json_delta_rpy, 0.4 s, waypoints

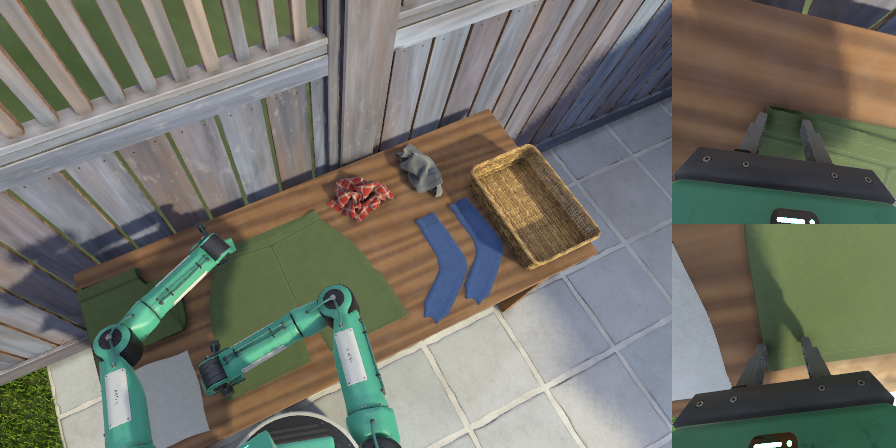R 349 126 822, -1 0 -100, 29 -96 0, 46. L 782 135 823, 32 11 -94, 30 -95 -1, 46. Base. Camera 127 -153 2326, 43 -7 -90, -15 -99 1

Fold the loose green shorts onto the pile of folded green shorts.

{"right": {"position": {"x": -0.2, "y": 0.8, "z": -5.0}}, "left": {"position": {"x": 2.0, "y": -0.2, "z": -5.6}, "grip": 0.40}, "base": {"forward": 0.1, "left": -0.1, "turn_left": 0.0}}
